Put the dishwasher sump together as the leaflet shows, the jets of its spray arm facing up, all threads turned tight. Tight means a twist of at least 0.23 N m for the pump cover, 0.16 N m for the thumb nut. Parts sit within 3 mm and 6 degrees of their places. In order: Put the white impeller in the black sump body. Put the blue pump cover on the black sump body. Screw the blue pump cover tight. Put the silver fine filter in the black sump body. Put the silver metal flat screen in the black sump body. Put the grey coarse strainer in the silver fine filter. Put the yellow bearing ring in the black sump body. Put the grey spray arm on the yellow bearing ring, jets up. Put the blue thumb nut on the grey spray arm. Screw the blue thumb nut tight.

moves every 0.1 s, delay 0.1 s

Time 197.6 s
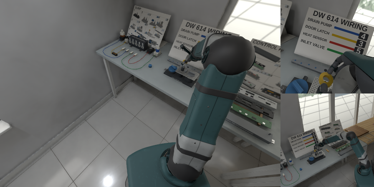C551 R578627430471591531573500568016t517525607i517567608m506544565e551539318

R500505499m500500502
R501510499
R500514500
R500515500
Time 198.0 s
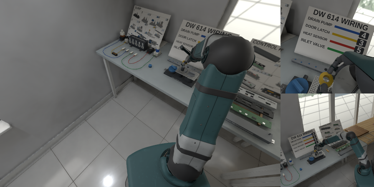C551 R578630430471591531573500568016t517525607i518567608m506544568e551540319

R500514499
R500514499
R500512500
R500510501
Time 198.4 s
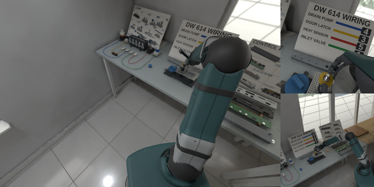C551 R578635430471591531573500568016t517525607i518567608m506544568e552541321

hold
hold
R501500500
hold
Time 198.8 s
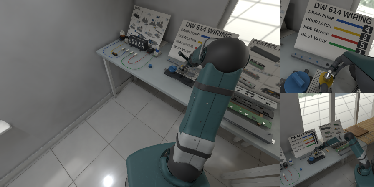C551 R578637430471591531573500568016t517525607i518567608m506544568e552542322

hold
R500500500
Rt499500500i500498501
Rt501495508i498506510m500499501
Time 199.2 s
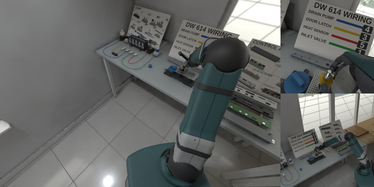C551 R578637430471591531573500568016t517525607i518567608m506544568e552542322

Rt500484516i497522517m500499503
Rt498473516i498532514m500500505
Rt498472509i500527506m500500505
Rt500480502
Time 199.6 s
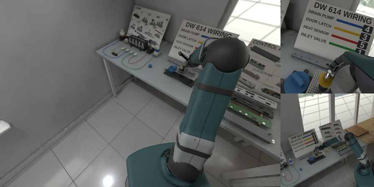C551 R578637430471591531573500568058t516499625i515599625m506544572e552542322

Rt500490499i501507498m500500502
Rt499495499
hold
hold
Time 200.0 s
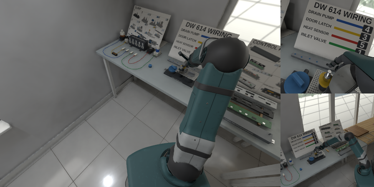C551 R578637430471591531573500568071t515488623i516605624m506543574e552542322

R500482500t500504501i500495502
R500464500t500510501i499488502
R501451501501498498500t500516501i499483501
R504451505501496495500t500513500i500487500
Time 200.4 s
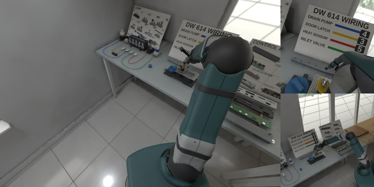C551 R579623431473591531572498569052t515501624i515591625m506544574e551539317

R512456515502494492500t500512500i500490500
R520467524504493489500t500503500i500498500
R526490531505494489500t500507500i500493500m500500498
R528511534505495489500t500501500i500499500m499500500
